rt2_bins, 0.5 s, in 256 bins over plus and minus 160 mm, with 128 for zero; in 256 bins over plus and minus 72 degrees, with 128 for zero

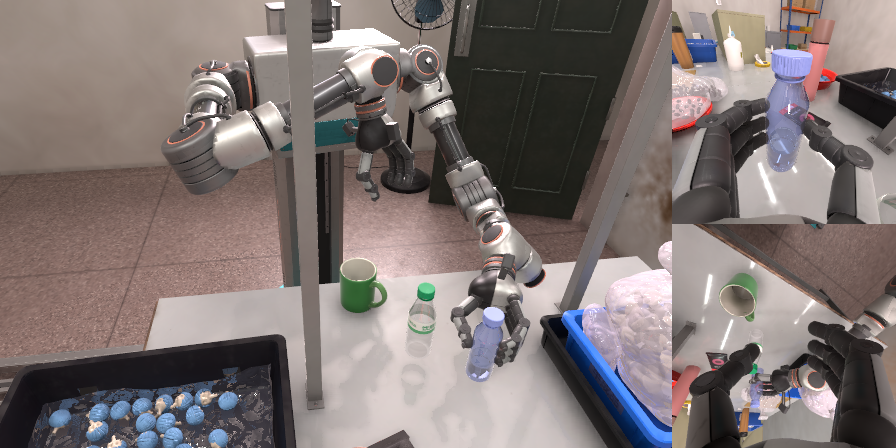R 426 30 1012, 22 18 -96, -43 90 7, 56, tips 0 -38 145, 23 36 147, 0 36 147, -23 36 147. L 768 68 891, 76 -63 -17, -64 -77 0, 36, tips 0 29 144, 23 -25 146, 0 -25 146, -23 -26 146. Base. Camera 1173 -318 1475, -79 25 -57, 30 95 0

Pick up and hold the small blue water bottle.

0 128 128 128 128 128 128 142 128 128 128 128 128 128 128 128 128 128 128 128 55 162 153 128 128 128 211 128 128 128 128 128 128 128 128 128 128 128 128 128 128 128
